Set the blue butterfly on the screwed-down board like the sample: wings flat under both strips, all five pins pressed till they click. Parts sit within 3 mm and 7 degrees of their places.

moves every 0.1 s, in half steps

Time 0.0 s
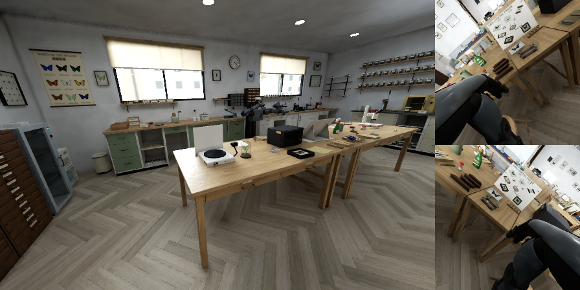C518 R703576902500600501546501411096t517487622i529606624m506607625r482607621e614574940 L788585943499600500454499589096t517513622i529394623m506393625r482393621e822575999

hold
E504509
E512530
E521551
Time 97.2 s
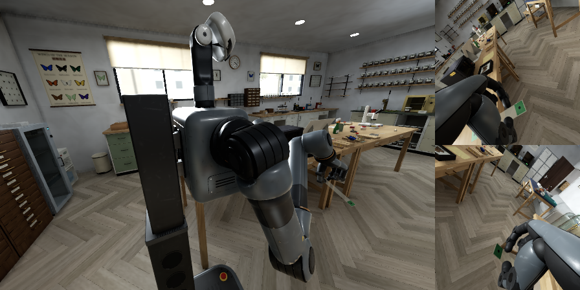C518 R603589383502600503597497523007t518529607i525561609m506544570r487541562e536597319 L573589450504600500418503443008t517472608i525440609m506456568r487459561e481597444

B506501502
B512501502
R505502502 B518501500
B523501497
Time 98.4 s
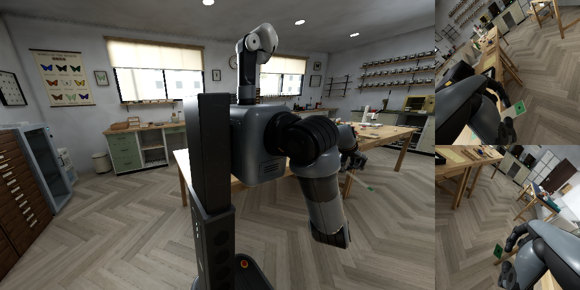C518 R641589403502600504597497524007t518529607i525561609m506544570r487541562e573597337 L610588470504600500419503442007t517472608i525440609m506456568r487459561e516597461

B562498494
B565498494
B568498496
B570498499
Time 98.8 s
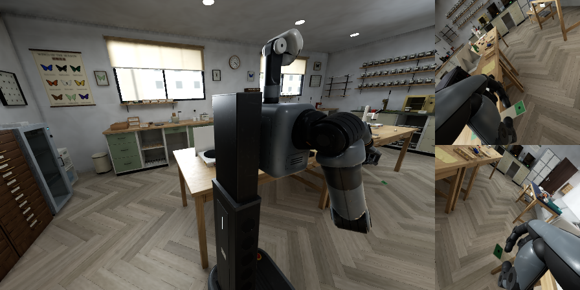C518 R667589414502600504597497523007t518529607i525561609m506544570r487541562e598597348 L637589480504600500418503443007t517472608i525440609m506456568r487459561e542597472

B572498500
B573498501
B574499503
B575499504
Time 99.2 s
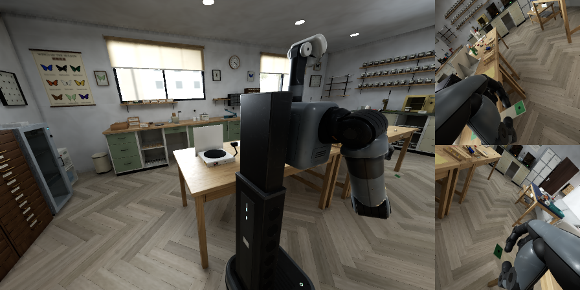C518 R696589427502600504597497523007t518529607i525561609m506544570r487541562e627597361 L666589493504600500418503443007t517472608i525440609m506456568r487459561e571597485

B576499503
B576499502
B575499503
B574499504
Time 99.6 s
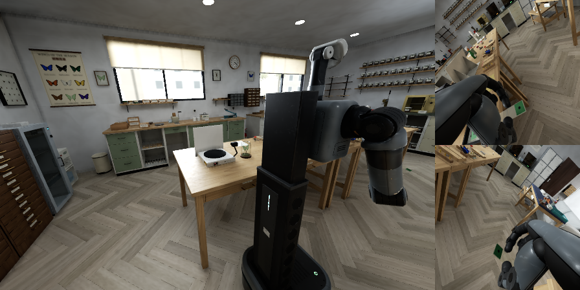C518 R726589440502600504597497523007t518529607i525561609m506544570r487541562e656597374 L696589507504600500418503443007t517472608i525440609m506456568r487459561e601597498

B573500503
B572500503
L500500500 B570500502
B567500501
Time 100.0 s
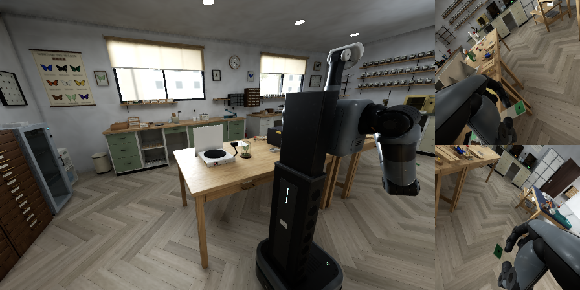C518 R754589453502600504597497524007t518529607i525561609m506544570r487541562e685597387 L723589520504600500418503442007t517472608i525440609m506456568r487459561e629597511

B565500501
B562500501
B559500501
B554500501
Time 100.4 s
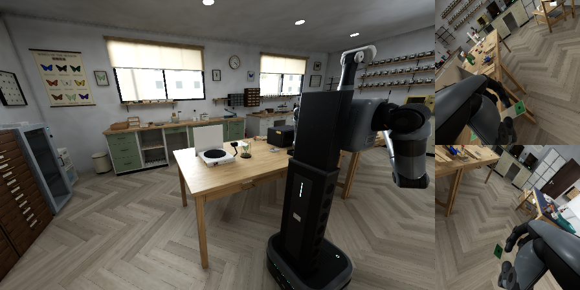C518 R778589465502600504597497524007t518529607i525561609m506544570r487541562e709597399 L747589531504600500418503442007t517472608i525440609m506456568r487459561e653597522

B551500500
B547500500
B542500500
B537500500
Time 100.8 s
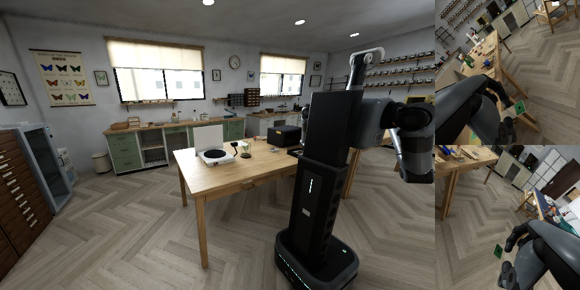C518 R795589473502600504597497524007t518529607i525561609m506544570r487541562e728597407 L765589539504600500419503442007t517472608i525440609m506456568r487459561e671597531

B533500500
B528500500
B523500500
B517500500
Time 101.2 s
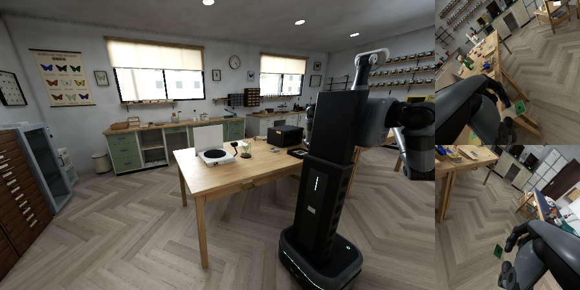C518 R806589478502600504597497524007t518529607i525561609m506544570r487541562e739597412 L775589544504600500419503442007t517472608i525440609m506456568r487459561e682597536

B512500500
B507500500
hold
hold
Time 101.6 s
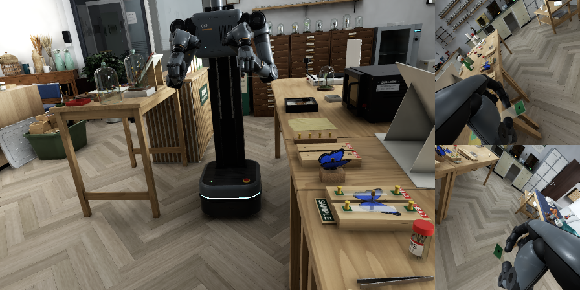C521 R454548588502600496471497404007t518529607i525561609m506544570r487541562e432556677 L527548580498600497492503600007t517472608i525440609m506456568r487459561e567556662

hold
B501500500
B505500499
B510500498
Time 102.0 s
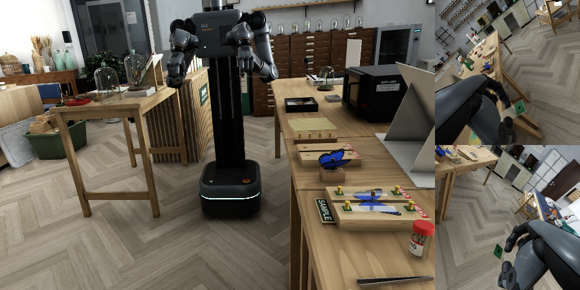C521 R454547587502600496471497404007t518529607i525561609m506544570r487541562e432556676 L526547579498600496493503600007t517472608i525440609m506456568r487459561e567556661

B515500496
B521500495
B526500494
B531500493
